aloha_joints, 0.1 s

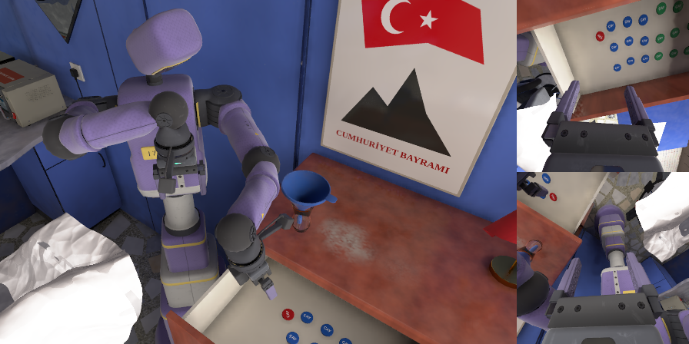R joints 111 2 -76 76 -74 108 -101, 324 56 391, 0 0 -100, 0 -100 0, 68. L joints 84 20 -67 50 60 -112 139, 453 190 245, -12 25 -96, 91 42 0, 68. Torso joints 510. Camera 882 118 873, -77 12 -63, 16 99 0
[1.466, 0.344, -1.178, 0.867, 1.055, -1.962, 2.422, 1.00, 1.941, 0.033, -1.333, 1.320, -1.290, 1.884, -1.768, 1.00, 0.510]

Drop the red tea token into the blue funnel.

[1.458, 0.340, -1.162, 0.867, 1.038, -1.966, 2.419, 1.00, 1.938, 0.034, -1.332, 1.328, -1.292, 1.883, -1.762, 1.00, 0.510]
